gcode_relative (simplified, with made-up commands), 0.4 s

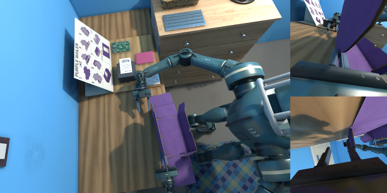R 560 -188 834, 2 92 -39, -100 3 1, 50. L 497 83 836, 1 -99 -12, -100 -1 0, 7. Base. Camera 546 102 1822, -1 -35 -94, -99 15 -5

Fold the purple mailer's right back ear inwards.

T1 G91 G1 X-49.7 Y32.6 Z-1.3 A6.6 B-0.5 C4.4 S27.8
T2 G91 G1 X0.0 Y0.0 Z0.0 A0.0 B0.0 C0.0 S5.5
